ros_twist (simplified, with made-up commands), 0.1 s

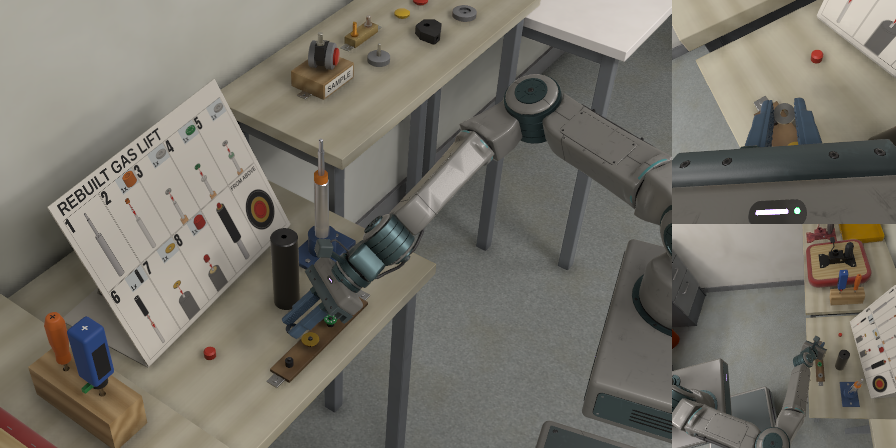R 670 199 85, 56 56 -62, 72 -70 2, 22. Camera 167 1239 1355, 28 -69 -67, -93 -38 0

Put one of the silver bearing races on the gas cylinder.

twist: {linear: {x: 0.023, y: -0.173, z: 0.166}, angular: {x: 0.00, y: 0.00, z: -0.58}}
gripper: {position: 0.012}
